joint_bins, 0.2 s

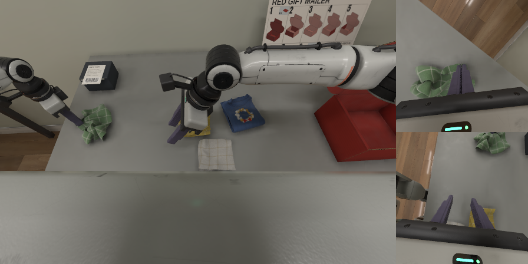R joints 80 23 -93 110 82 -59 -5, 363 77 136, -3 47 -88, 100 3 -2, 50. L joints 63 64 -82 72 84 -71 -33, 473 488 13, 0 0 -100, 67 74 0, 2. Torso joints 395. Base. Head 0 62. Camera 134 0 564, 47 0 -88, 0 -100 0

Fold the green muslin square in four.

128 128 128 128 128 128 128 100 132 132 130 135 127 122 129 3 128 128 128 128 128 128
